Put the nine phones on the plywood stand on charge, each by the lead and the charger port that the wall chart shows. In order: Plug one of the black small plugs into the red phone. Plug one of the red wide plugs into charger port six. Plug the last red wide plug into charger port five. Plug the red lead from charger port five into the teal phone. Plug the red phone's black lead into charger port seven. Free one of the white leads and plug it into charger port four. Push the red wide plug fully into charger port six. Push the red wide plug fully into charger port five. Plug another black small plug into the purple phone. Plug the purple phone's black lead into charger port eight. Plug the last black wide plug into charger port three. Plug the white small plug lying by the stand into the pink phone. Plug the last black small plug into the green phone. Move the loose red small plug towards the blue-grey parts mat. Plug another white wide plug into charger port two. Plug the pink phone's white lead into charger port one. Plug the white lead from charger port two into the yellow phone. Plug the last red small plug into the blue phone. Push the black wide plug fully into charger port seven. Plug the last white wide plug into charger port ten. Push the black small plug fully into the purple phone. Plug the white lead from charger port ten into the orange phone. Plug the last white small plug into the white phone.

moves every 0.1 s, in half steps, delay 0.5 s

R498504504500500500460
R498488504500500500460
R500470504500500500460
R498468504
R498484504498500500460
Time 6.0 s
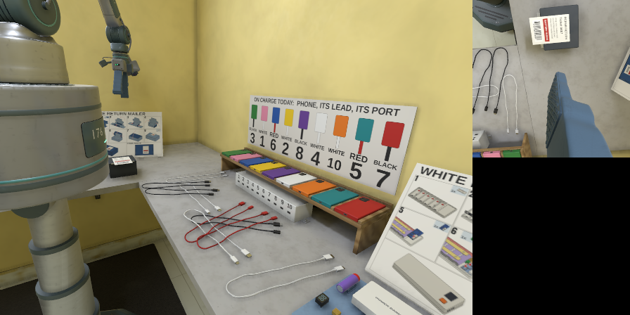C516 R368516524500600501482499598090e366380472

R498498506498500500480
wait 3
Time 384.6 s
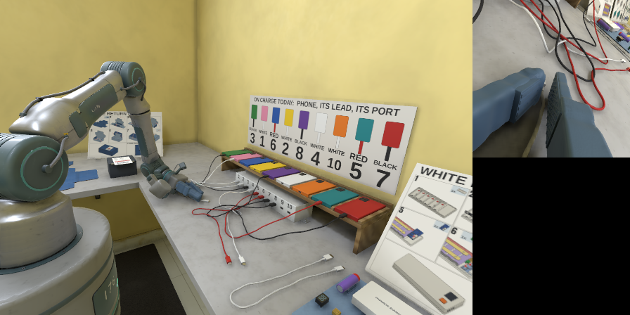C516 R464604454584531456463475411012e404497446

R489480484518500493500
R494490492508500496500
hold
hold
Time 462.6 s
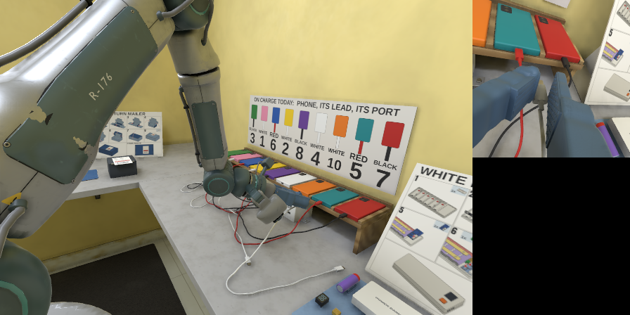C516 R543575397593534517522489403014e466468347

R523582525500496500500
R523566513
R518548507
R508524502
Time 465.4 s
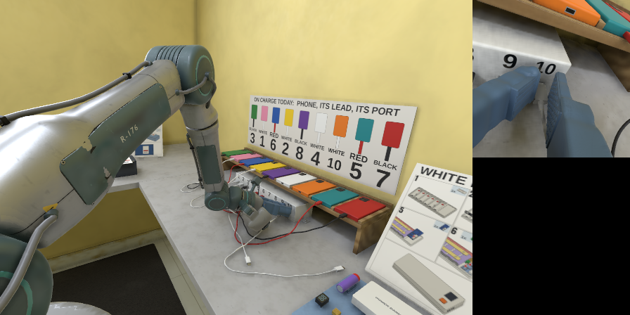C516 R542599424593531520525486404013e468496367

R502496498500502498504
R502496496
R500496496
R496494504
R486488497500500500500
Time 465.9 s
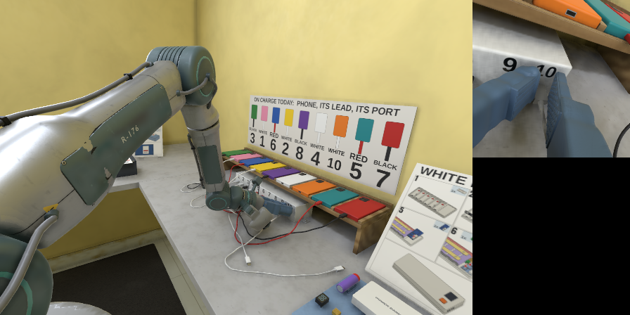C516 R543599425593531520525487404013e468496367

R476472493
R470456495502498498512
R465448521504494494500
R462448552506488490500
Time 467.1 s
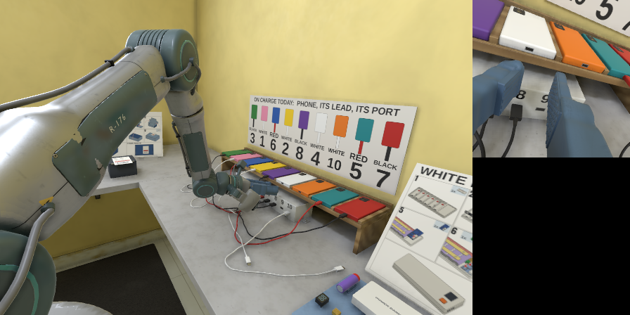C516 R531583437592521533535490407029e459490367

R505510520
hold
R498496498
hold
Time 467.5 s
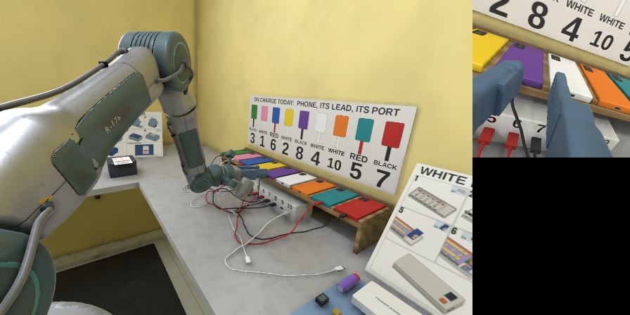C516 R523574453587507549549494413029e456491368

R500500500498500502483
R500510504494498508500
R502518506491498512500
R504522506494498510500
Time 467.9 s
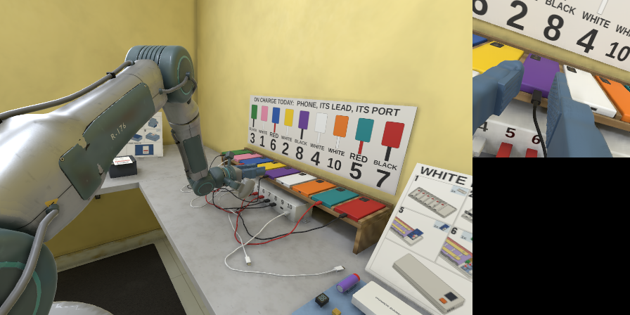C516 R523575459585503553553496416029e457496370

R504518502
R504512500
R502508500
R500502502
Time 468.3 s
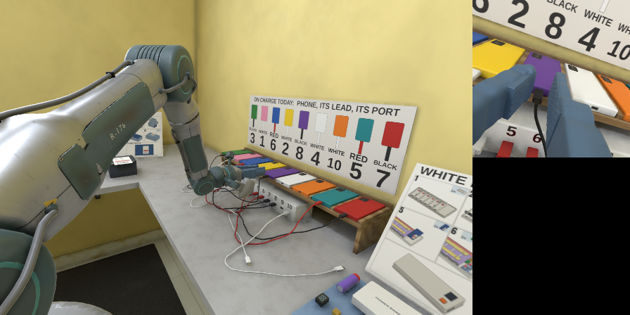C516 R523576460584505554554495416012e457495370

hold
R498496500
hold
R498496498500500500494
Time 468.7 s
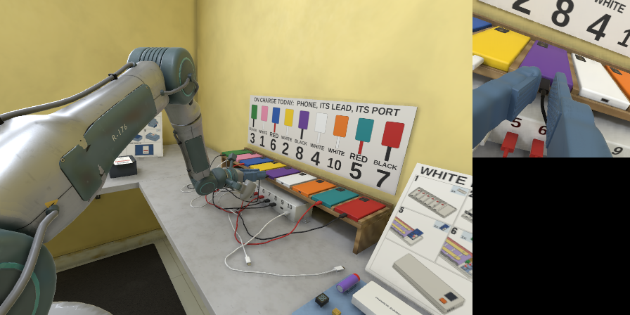C516 R524580461583511554555495417012e458497371

hold
hold
hold
R500496498
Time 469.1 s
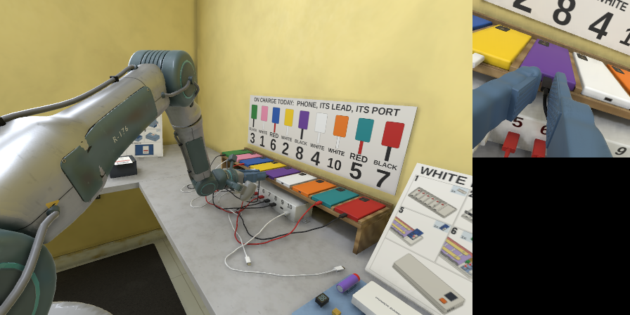C516 R524581462583511554555495417012e458498371

R500494500500502500500
R502494500
R500494500500502500500
R504496500
R506496502
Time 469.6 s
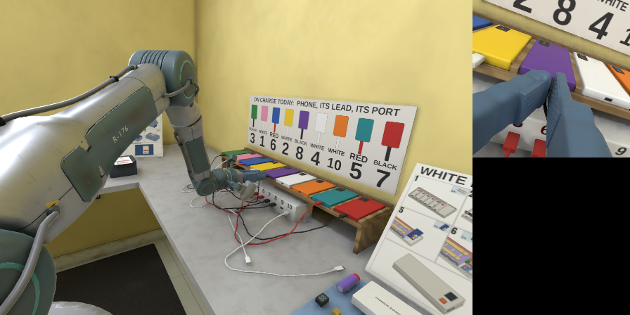C516 R524581462583511554555495417003e458498371

R510496502
R512496505
R514496507
hold
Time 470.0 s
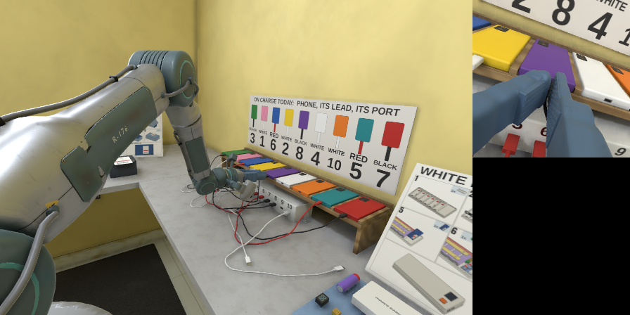C516 R524581462584511553554495416003e458498371

hold
hold
R518496507
R522498509502502498500
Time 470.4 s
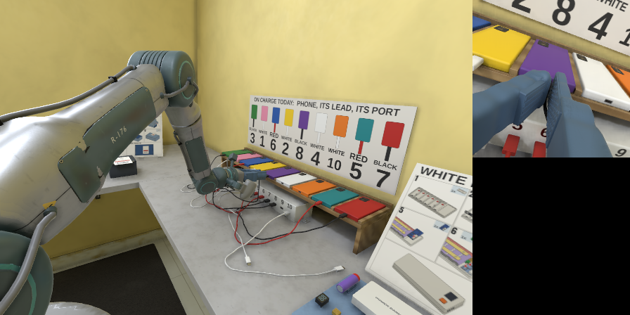C516 R525581462584511553554495416003e458498371

hold
R522498509
hold
hold
R512498503
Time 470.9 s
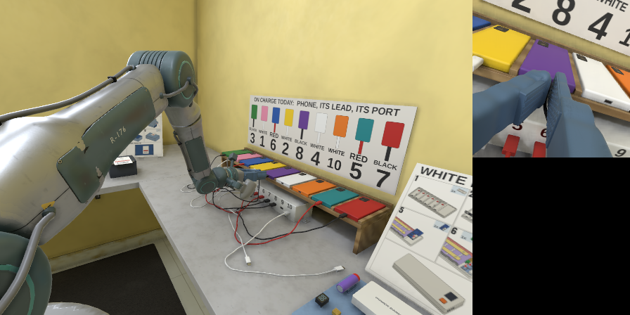C516 R525580462584512553554495416003e458498371

R504498498502500500509
R502498496
hold
R504496498500500498500
R504496496
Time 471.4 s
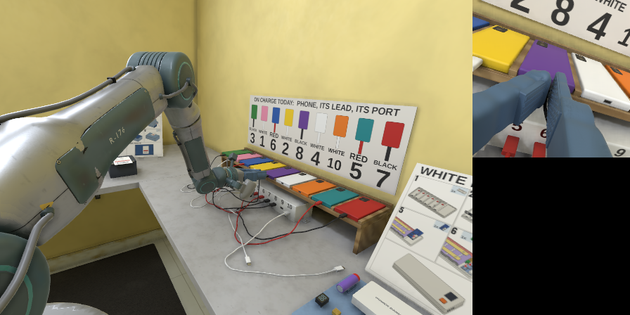C516 R525580462585511552553495415003e458499372

R502494494
R500492492
R496482490
R491474488500500500516
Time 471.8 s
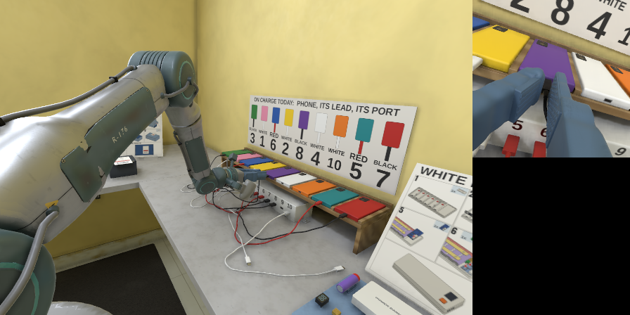C516 R525581462584511552553495415012e458498371

R483472483
R481480479
R487488485
hold
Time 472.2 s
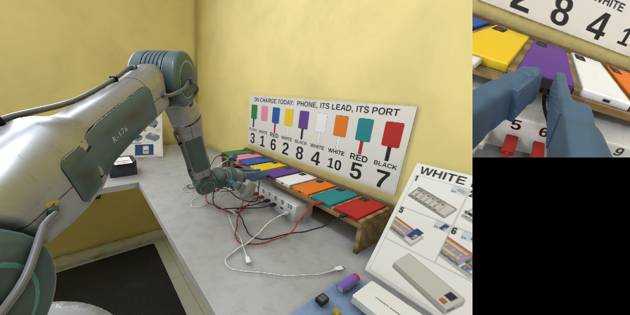C516 R525580461584511552553495415012e458498371

hold
hold
hold
R494502454500508502500
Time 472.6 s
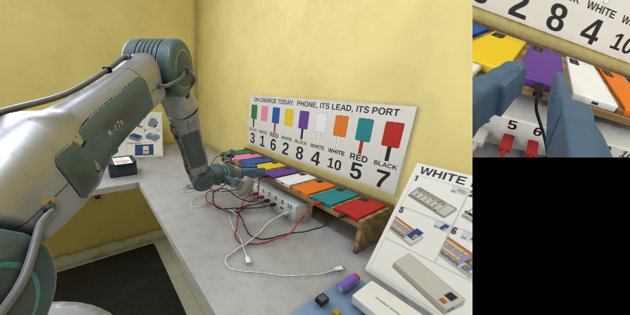C516 R522576458584511553553495416028e456493369

R490510409498516504500
R485514387498522506500
R487518387498524506500
R489520385498526506500
R489518383498528508500
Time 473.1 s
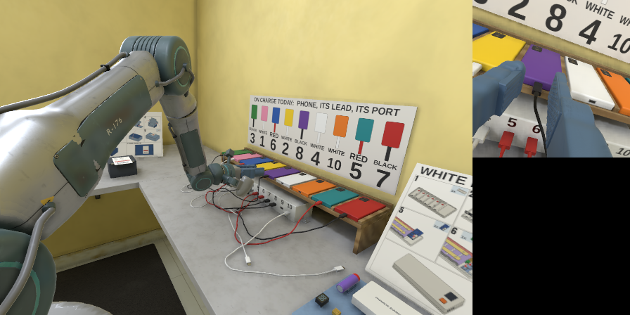C516 R522576458584511552553495415028e456492369

R487516383498528508500
R485518385500528508500
R487518385500528508500
R487518383498528508500
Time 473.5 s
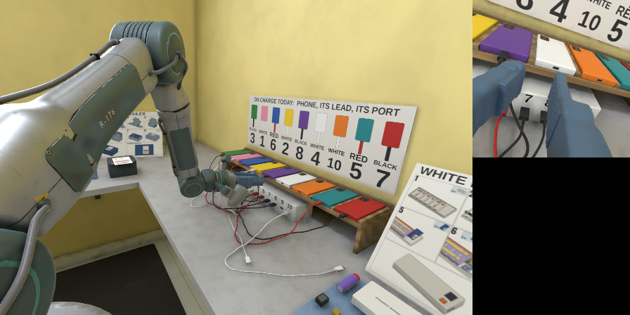C516 R520579438590515541542495409028e453487366

R487518383498528508500
R485518383500528506500
R485518383500528506500
R485520385500528508500
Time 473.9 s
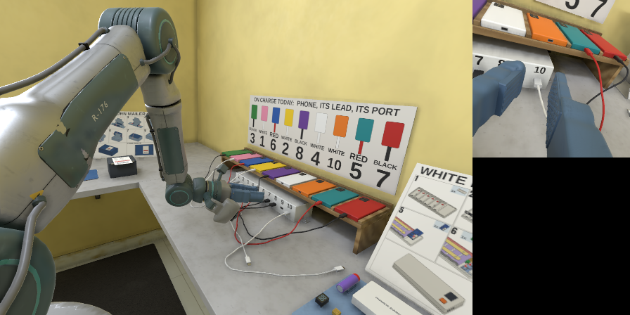C516 R517583415595520524525496403028e451482363

R489522387502528508500
R493526394502526508500
R506532418500522506500
R514536447500516504500
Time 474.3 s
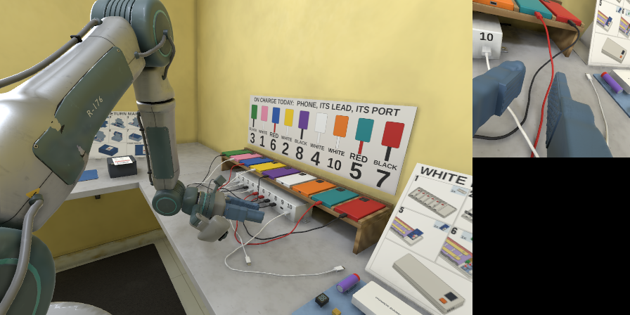C516 R515587391596525506508496400028e449480362

R513526475
hold
hold
hold
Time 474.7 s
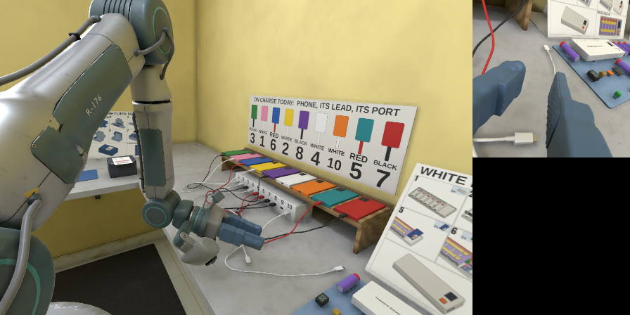C516 R513592369595530489490496401028e450479361

R512504503488498501485
R524512507476494505500
R530516507472492505500
R524516507474492505500
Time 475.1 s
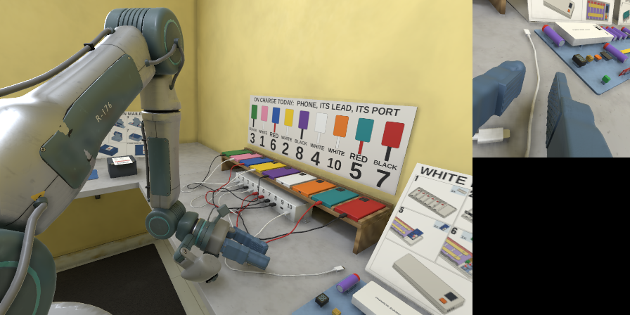C516 R515598362593532483483496402028e453483363

R514518501482496501500
R504520496
R498518494
R496514494502500500487
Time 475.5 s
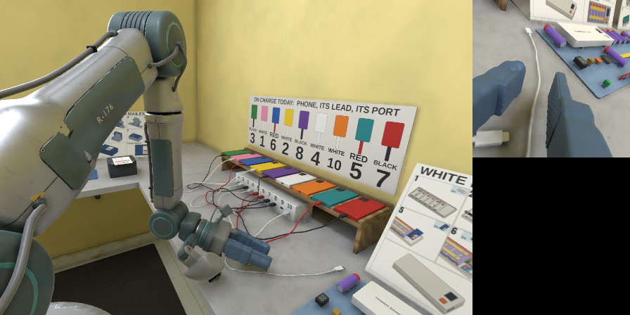C516 R518599363593532482485488402027e455484364

R498510498
R498510502
hold
hold
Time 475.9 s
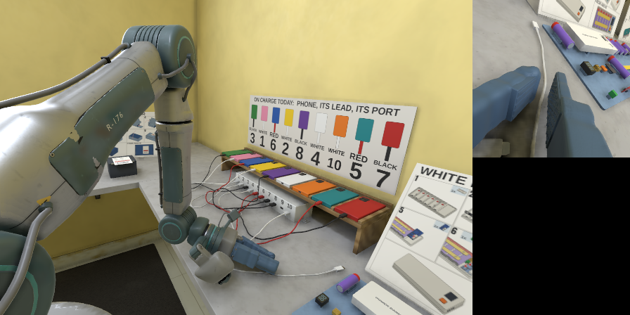C516 R521603364593531480488474404013e459489366

hold
R500488506500498500510
R504472508502496500540
R520452505504490500500
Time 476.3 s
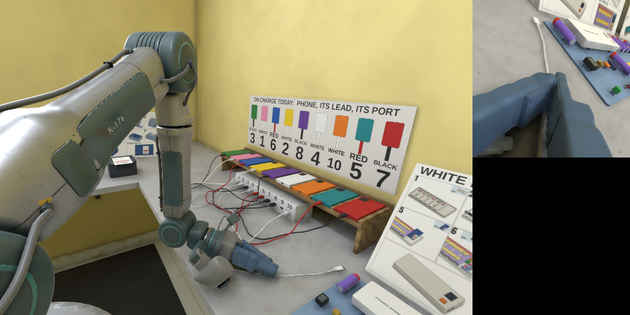C516 R521605364593531480488475404000e459491367

R540442498506482500500
R566454495508474498500
R582474494508468498500
R590486494508466500500
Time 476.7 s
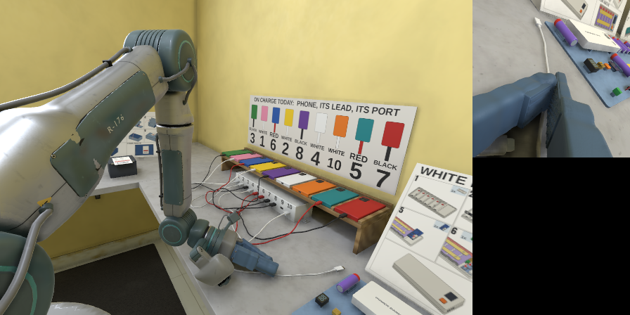C516 R521604365593531481489474404000e459490367

R590490494508466500500
R588494496510466500500
R584502500510468500500
R566514503506474500500
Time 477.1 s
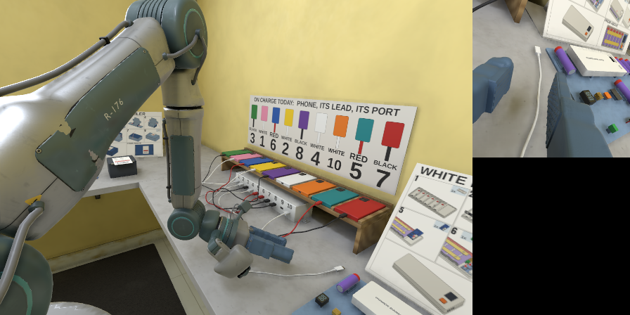C516 R532595365595532496503479402040e465481359

R546524504504482500500
R524518505
hold
hold
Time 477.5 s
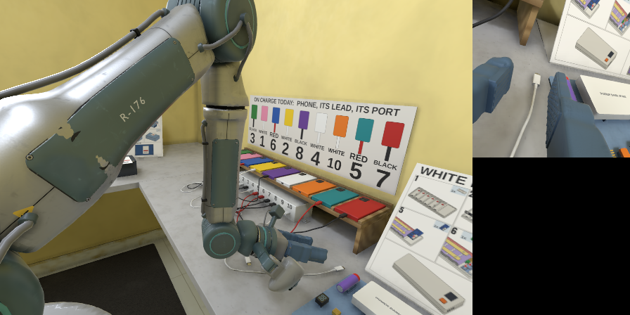C516 R551594365593532520526485405040e484478347

hold
R496502498504510504488
R490504498508522508500
R486506497510528510500
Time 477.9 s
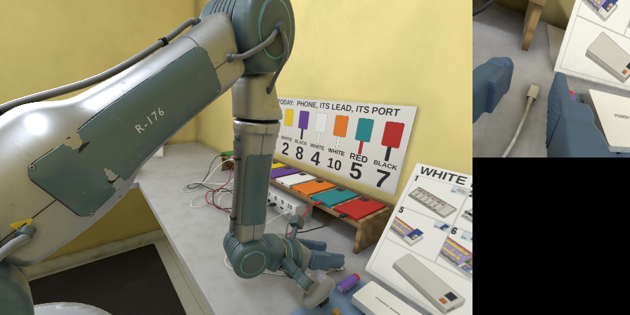C516 R560597366590532530536487407040e496482341

R486506497510528510500
R486506495510528510500
R486506497508528510500
R488514499506520508500
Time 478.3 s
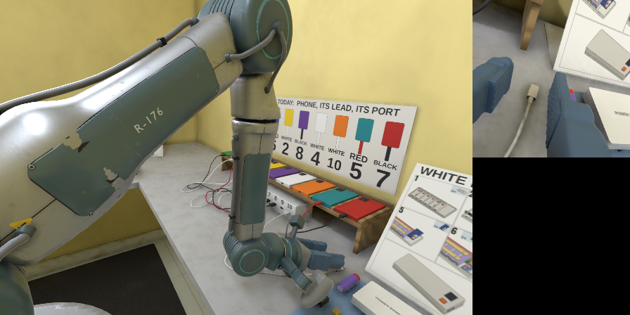C516 R559598366591533527532489406037e495482341

R492522500502510504500
R494522498
R494514500
R492504508
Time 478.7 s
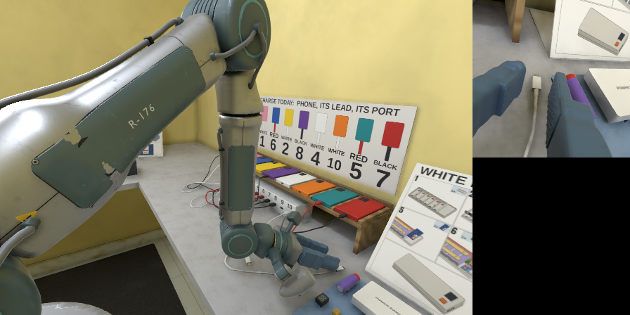C516 R556600365592539511513497401028e489481346

R491500514500502500500
R491498518
R491496518502502500500
R494490510502502498500
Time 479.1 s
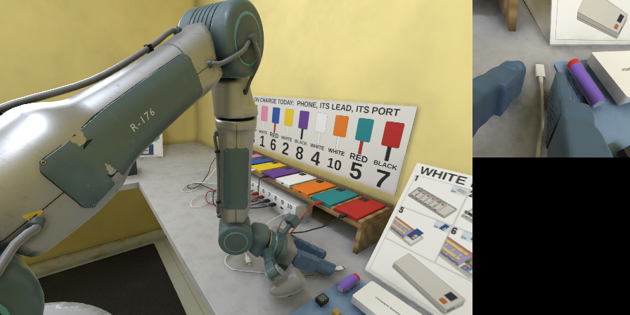C516 R555604366591541505506499400028e487484349

R498484500500502498508
R506478490494500494500
R515472483488498489500
R517470481483498487500
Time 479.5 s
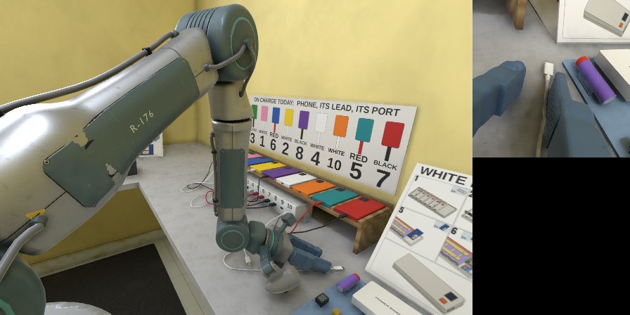C516 R553605369591541504505499400028e485485352

R517472483484500489500
R509480488490500492500
hold
hold
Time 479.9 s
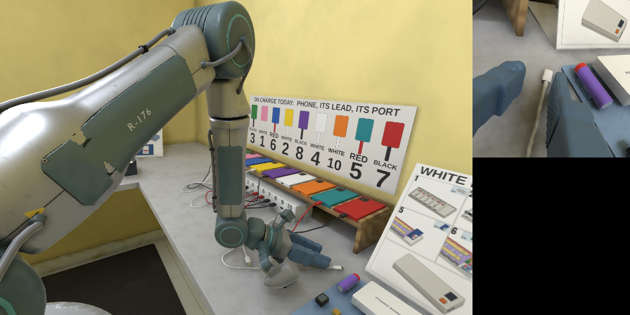C516 R554602369592538502504496400032e484484352

hold
R530512505500504500480
R554526512500508500500
R546530510
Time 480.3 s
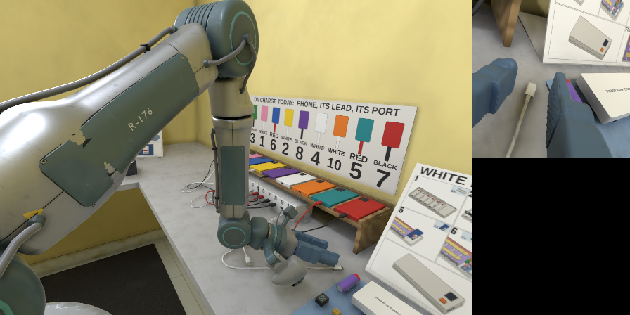C516 R557597366595532500504487401036e485484351

R514520505
R498512500
R498508500500500500500
R500506498
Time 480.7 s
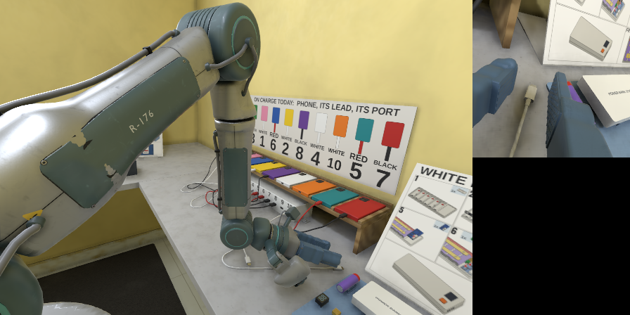C516 R561599367595532498502487401036e486485351

R498504498
R498504498
hold
hold
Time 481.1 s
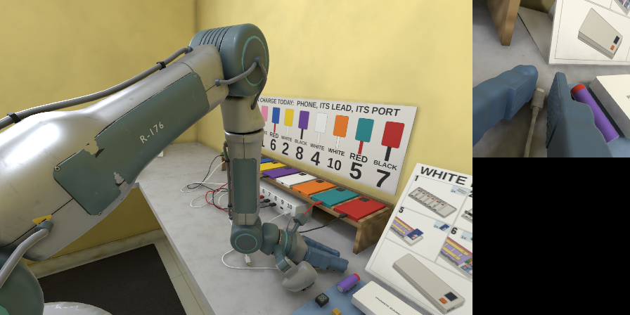C516 R564604369595532496501487401016e490491353

R496500498
R496498500
R496502502
R496506502500502500500
hold
